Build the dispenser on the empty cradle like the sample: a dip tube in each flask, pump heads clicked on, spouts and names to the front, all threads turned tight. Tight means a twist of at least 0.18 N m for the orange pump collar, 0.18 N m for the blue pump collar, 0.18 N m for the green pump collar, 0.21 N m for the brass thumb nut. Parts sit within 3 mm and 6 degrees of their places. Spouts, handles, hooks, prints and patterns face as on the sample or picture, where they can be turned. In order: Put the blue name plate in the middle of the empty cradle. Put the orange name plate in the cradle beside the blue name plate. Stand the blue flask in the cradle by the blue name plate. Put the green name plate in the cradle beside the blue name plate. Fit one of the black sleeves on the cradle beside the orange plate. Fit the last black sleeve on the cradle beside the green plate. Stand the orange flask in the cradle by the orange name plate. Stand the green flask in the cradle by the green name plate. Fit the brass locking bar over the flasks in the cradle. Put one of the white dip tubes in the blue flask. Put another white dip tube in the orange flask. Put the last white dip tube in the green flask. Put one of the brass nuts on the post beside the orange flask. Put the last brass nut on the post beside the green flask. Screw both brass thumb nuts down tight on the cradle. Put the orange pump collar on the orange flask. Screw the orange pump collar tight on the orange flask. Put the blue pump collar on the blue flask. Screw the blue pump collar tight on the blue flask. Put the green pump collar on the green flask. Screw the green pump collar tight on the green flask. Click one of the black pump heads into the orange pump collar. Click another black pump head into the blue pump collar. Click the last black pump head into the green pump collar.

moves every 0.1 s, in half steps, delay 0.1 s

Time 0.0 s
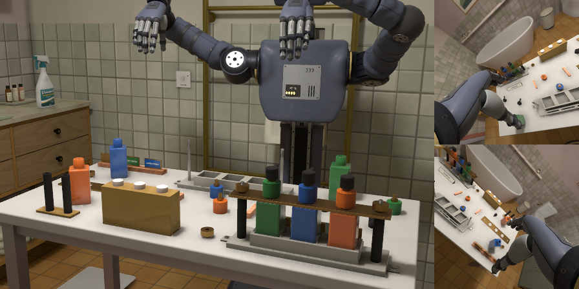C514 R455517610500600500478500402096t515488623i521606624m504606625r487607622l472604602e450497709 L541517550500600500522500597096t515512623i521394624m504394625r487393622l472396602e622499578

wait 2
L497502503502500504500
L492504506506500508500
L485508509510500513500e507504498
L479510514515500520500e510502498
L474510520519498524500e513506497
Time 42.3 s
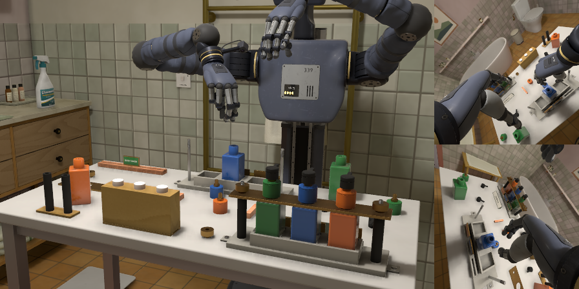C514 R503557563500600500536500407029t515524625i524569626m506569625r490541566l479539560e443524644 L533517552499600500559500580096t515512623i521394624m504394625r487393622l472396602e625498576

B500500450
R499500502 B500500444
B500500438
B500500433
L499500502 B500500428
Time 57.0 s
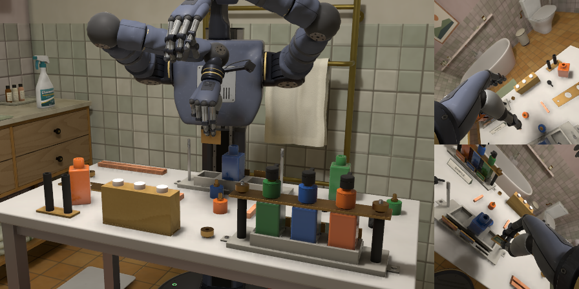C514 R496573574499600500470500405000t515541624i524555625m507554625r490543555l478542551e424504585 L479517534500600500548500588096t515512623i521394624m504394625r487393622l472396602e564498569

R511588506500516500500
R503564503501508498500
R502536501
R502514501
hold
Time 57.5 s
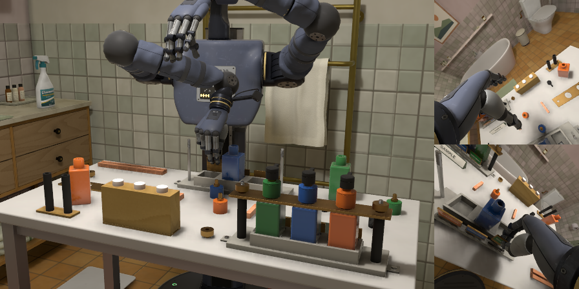C514 R498590575500600500459500409000t515541624i524555625m507554625r490543555l478542551e436515579 L479517534500600500548500588096t515512623i521394624m504394625r487393622l472396602e564498569

hold
hold
R499502504497496500500
R500506510496492502500
R501508511495492503500
R502510510494492501500
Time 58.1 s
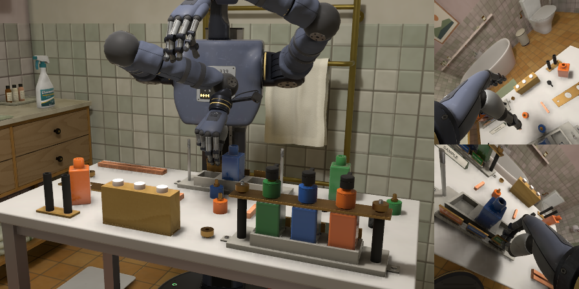C514 R498591576499600499462499407000t515541624i524555625m507554625r490543555l478542551e436516579 L479517534500600500548500588096t515512623i521394624m504394625r487393622l472396602e565498569

R501514506497496500500
R499516502
R500516500
R502514501
R502508501
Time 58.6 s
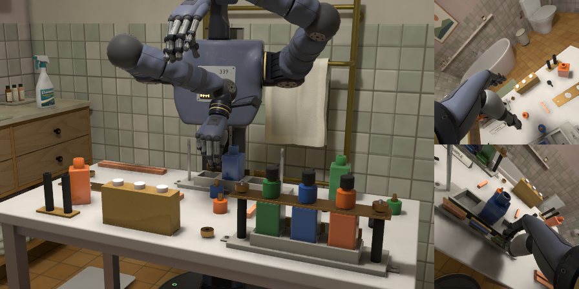C514 R498595577498600496465496406000t515541624i524555625m507554625r490543555l478542551e438518578 L479517534500600500548500588096t515512623i521394624m504394625r487393622l472396602e565498569

hold
hold
hold
Rt501509497i499495498m499494497
Rt501500500i500500501m500499500
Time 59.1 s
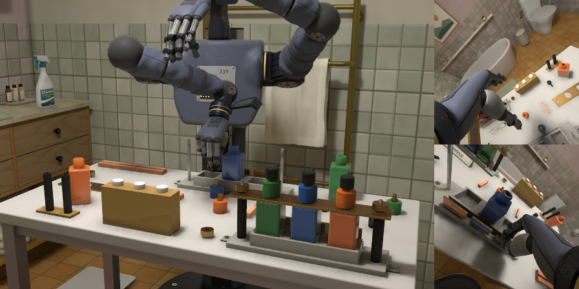C514 R498596577498600496465496406000t515541624i524555625m507554625r490543555l478542551e438518578 L479517534500600500548500588096t515512623i521394624m504394625r487393622l472396602e565498569

Rt500498500i500502500m500502500
Rt500497500i500503500m500503500
Rt500497499i500504499m500504499
Rt500492500i500508500m500509500r500499502l500499501
Ri500506500r500496504l501497503
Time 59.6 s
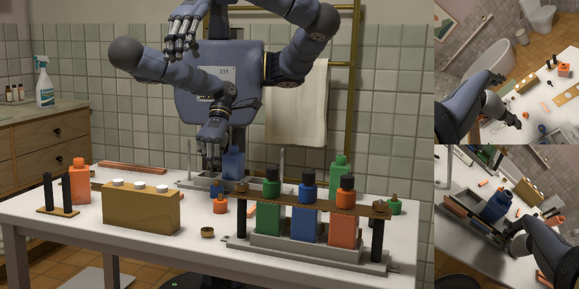C514 R498596577498600496465496406005t515538624i524558625m507557625r490543555l478542551e438519578 L479517534500600500548500588096t515512623i521394624m504394625r487393622l472396602e565498569

Rt500494501m500505500r500499505l500499504
Rt500497500m499503500r500499503l501498504
R498500499t500498500r500500506l501499506
Rm499503501l501499504
Rr500499505l500500503
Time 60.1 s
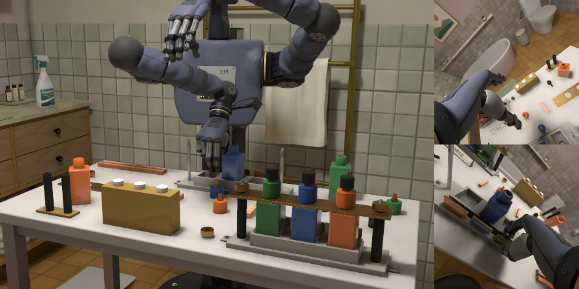C514 R498596577498600496465496406018t515530624i524564625m506563624r490541561l479539556e438519578 L479517534500600500548500588096t515512623i521394624m504394625r487393622l472396602e565498569

Rr500500502
R500500500l500500501
R500498500m501503501
hold
Rm501502501
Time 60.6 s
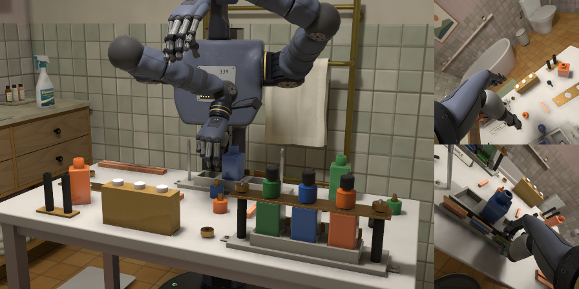C514 R498596577498600496465496406019t515530624i524564625m506564625r490540566l478539559e438518578 L479517534500600500548500588096t515512623i521394624m504394625r487393622l472396602e565498569

Rm500502501
hold
hold
hold
Rm500501501
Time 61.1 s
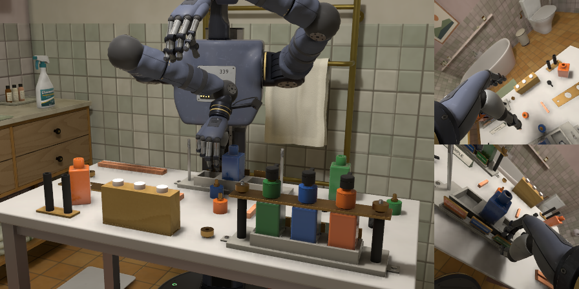C514 R498596577498600496465496406020t515530624i524564625m506565625r490540566l478539560e438518578 L479517534500600500548500588096t515512623i521394624m504394625r487393622l472396602e564498569

hold
hold
hold
hold
R500486500t500497500i500503500m500504500 L514506501
